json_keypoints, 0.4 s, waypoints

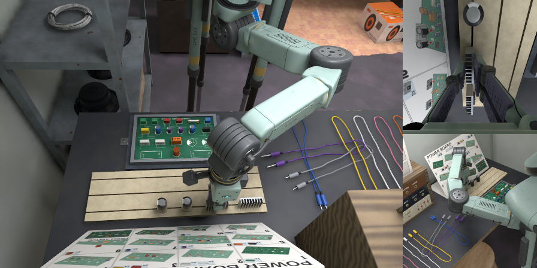R 772 43 55, 0 0 -100, -97 -25 0, 13. Base. Camera 1051 11 694, -59 -5 -81, -18 98 6
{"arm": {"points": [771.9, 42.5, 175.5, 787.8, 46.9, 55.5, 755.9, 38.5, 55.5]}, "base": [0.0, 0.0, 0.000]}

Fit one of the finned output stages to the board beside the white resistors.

{"arm": {"points": [761.2, 23.9, 221.3, 770.9, 26.6, 101.3, 751.5, 21.5, 101.3]}, "base": [-0.3, 0.1, 0.000]}
